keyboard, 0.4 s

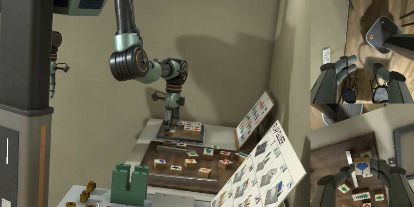R 96 484 1765, 0 100 0, 33 0 94, 31, tips 0 -24 145, 12 24 146, -12 24 146. L -411 441 2005, 0 100 0, 1 0 -100, 25, tips 0 22 145, 12 -21 146, -12 -21 146. Base. Camera 560, 2 21 98, 100 -9 0

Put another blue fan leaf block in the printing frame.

R> d7 f1 w110 q5 x15
